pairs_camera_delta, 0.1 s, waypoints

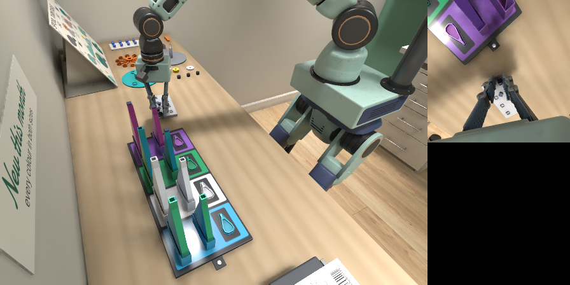R -185 -112 848, -4 73 68, -100 0 -5, 21. Base. Camera 543, 3 -73 -68

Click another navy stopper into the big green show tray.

position x=+1 y=+0 z=+0 grip=-12 | base forward=+0 left=+0 turn_left=+0.0
